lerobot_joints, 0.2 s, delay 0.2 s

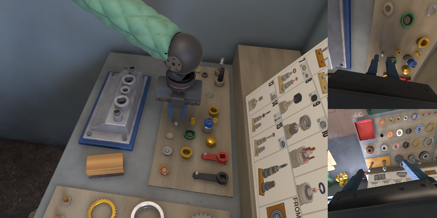R joints 109 42 -88 118 -71 96 -103, 632 -105 401, 0 0 -100, 0 100 0, 110. L joints 97 71 -114 98 90 -72 -68, 731 563 55, 0 0 -100, 100 -8 0, 22. Torso joints 666. Base. Camera 710 112 601, -2 65 -76, 100 6 2
{"right_j1.pos": 108.7, "right_j2.pos": 42.5, "right_j3.pos": -87.9, "right_j4.pos": 117.7, "right_j5.pos": -71.3, "right_j6.pos": 96.4, "right_j7.pos": -103.5, "right_grip.pos": 100, "left_j1.pos": 97.4, "left_j2.pos": 70.8, "left_j3.pos": -114.4, "left_j4.pos": 98.1, "left_j5.pos": 89.8, "left_j6.pos": -71.9, "left_j7.pos": -67.8, "left_grip.pos": 20, "t1.pos": 665.9, "forward.pos": 0.0, "left.pos": 0.0, "turn_left.pos": 0.0}

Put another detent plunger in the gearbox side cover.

{"right_j1.pos": 108.7, "right_j2.pos": 42.5, "right_j3.pos": -88.0, "right_j4.pos": 117.6, "right_j5.pos": -71.3, "right_j6.pos": 96.4, "right_j7.pos": -103.5, "right_grip.pos": 100, "left_j1.pos": 96.6, "left_j2.pos": 70.6, "left_j3.pos": -114.3, "left_j4.pos": 97.8, "left_j5.pos": 89.6, "left_j6.pos": -71.4, "left_j7.pos": -72.4, "left_grip.pos": 20, "t1.pos": 665.9, "forward.pos": 0.0, "left.pos": 0.0, "turn_left.pos": 0.0}
